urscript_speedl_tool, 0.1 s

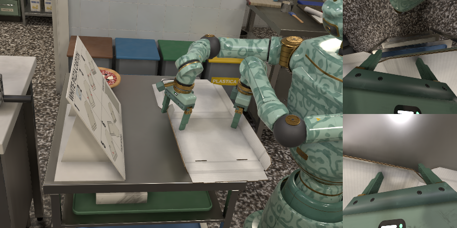R 80 705 1151, -14 99 4, -60 -12 79, 95. L 314 705 1200, -5 99 15, -29 13 -95, 93. Base. Camera 1578, 5 51 86, 99 -10 0

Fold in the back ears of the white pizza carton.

speedl(in_tool([-0.051, -0.023, -0.006, -0.33, -0.16, 1.00]), a=5) # right
rq_move(45) # right
speedl(in_tool([-0.055, 0.033, 0.002, 0.12, -0.24, -1.10]), a=5) # left
rq_move(48) # left
set_base([0.000, 0.000, 0.00])
